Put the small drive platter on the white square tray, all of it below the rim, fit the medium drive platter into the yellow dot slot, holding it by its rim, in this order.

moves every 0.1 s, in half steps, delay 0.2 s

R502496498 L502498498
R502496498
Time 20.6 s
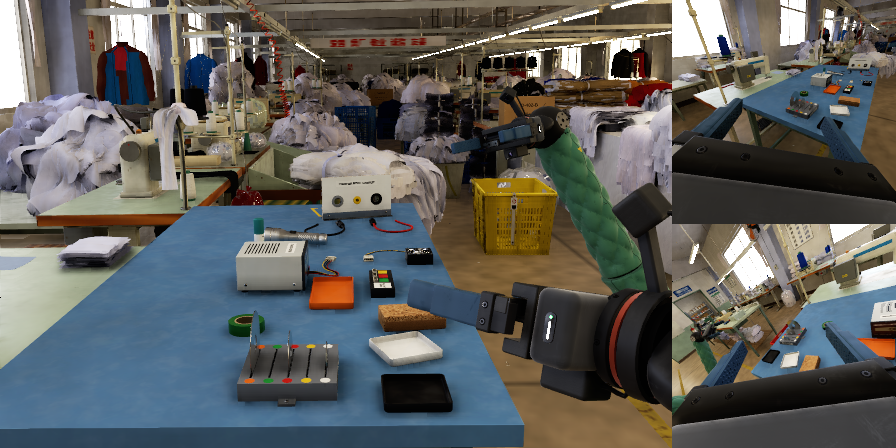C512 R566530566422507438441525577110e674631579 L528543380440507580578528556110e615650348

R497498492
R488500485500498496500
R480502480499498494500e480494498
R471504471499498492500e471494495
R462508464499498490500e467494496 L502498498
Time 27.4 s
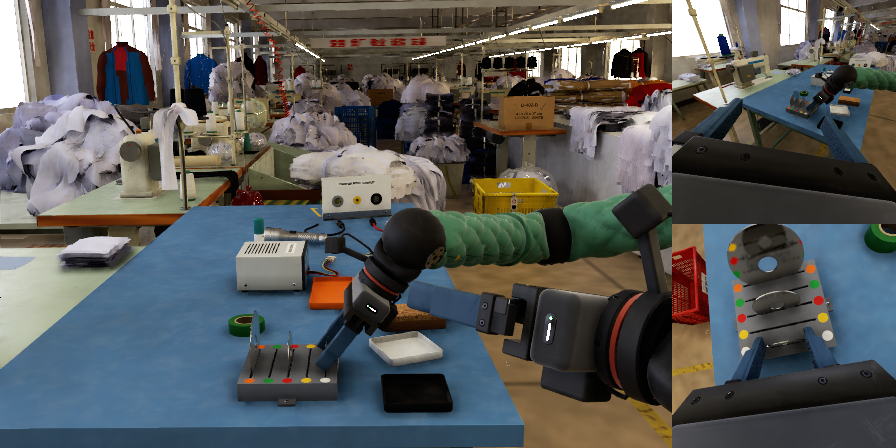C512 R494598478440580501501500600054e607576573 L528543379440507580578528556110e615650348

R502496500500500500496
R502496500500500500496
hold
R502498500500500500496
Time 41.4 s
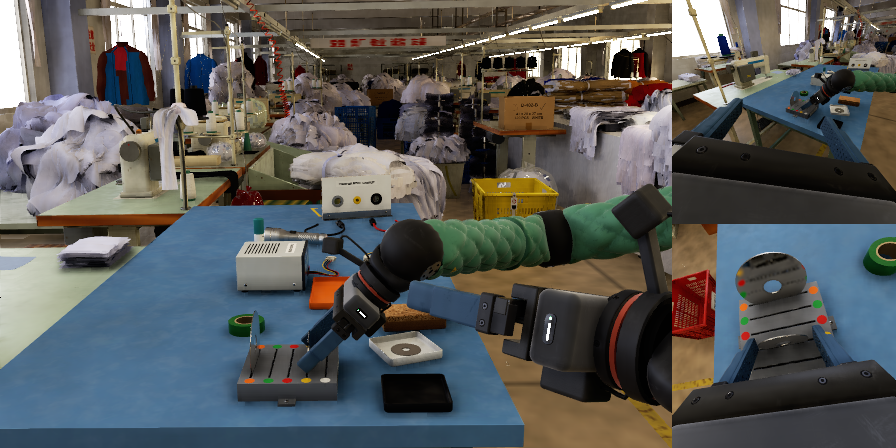C512 R488597478429571501501500600076e607577573 L528543379440507580578528556110e615650348

R510444499
R524432499e492470505
R544428499
R554428500
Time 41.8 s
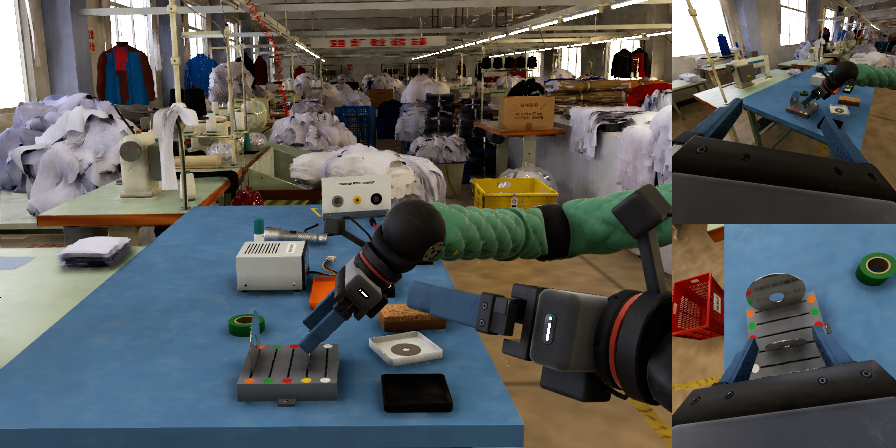C512 R489588478429571501501500600076e607574573 L528543379440507580578528556110e615650348

R556438498
R544454499
R528472499
R514484498
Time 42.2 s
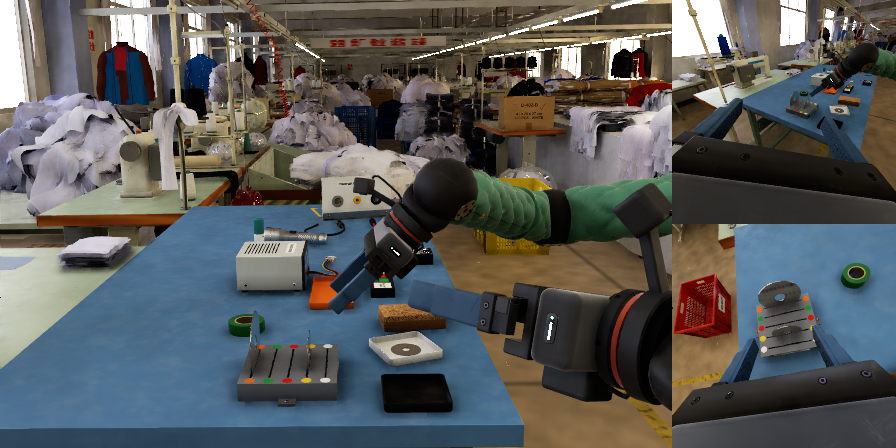C512 R500575478429570501501500600076e608568577 L528543379440507580578528556110e615650348

hold
R504496498
hold
hold
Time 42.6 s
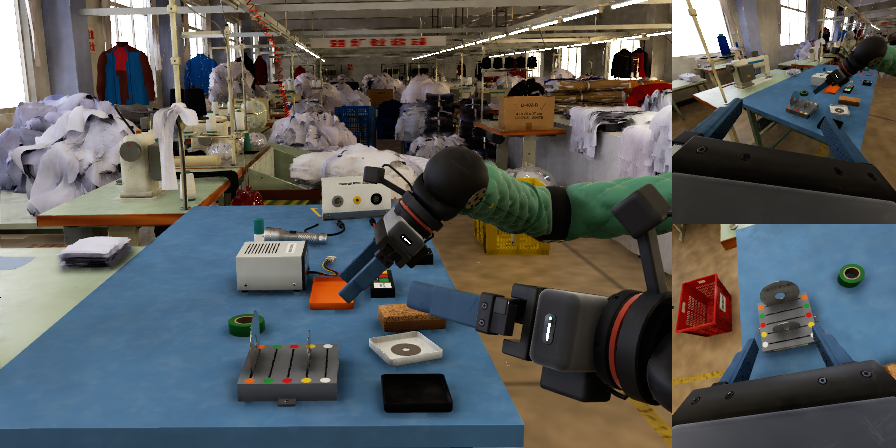C512 R503572478429571501501500600076e609566579 L528543379440507580578528556110e615650348

hold
hold
hold
hold
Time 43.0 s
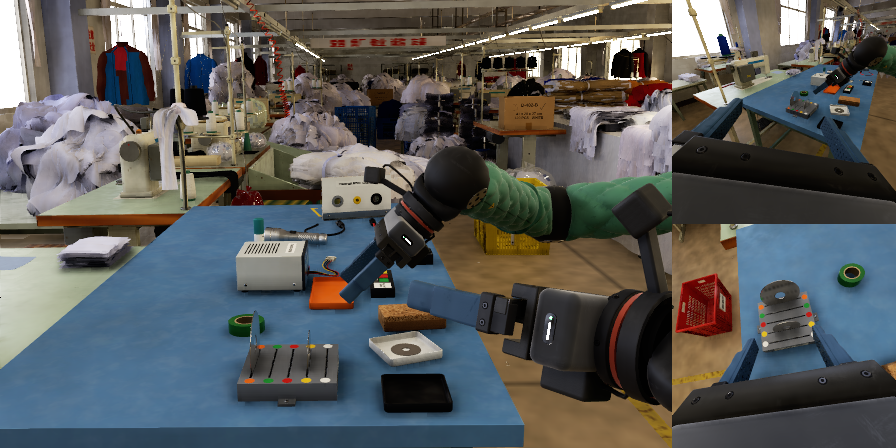C512 R503572478429571501501500600076e609566579 L528543379440507580578528556110e615650348

R502496498
hold
hold
hold
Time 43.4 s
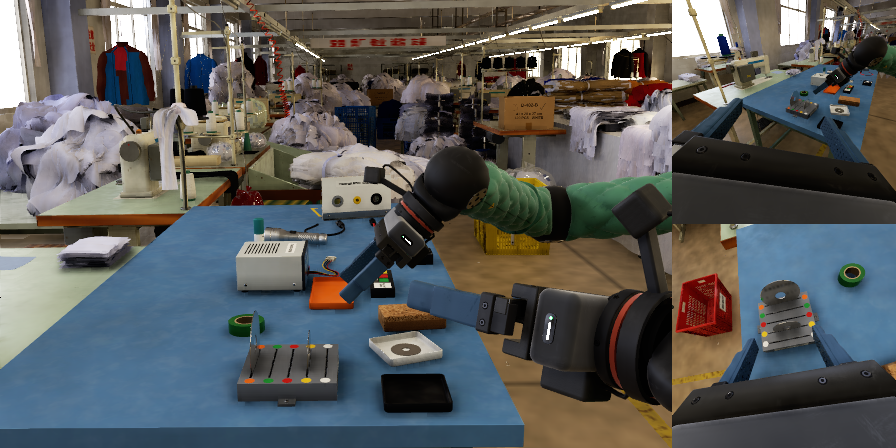C512 R503572478429571501501500600076e609566578 L528543379440507580578528556110e615650348

done
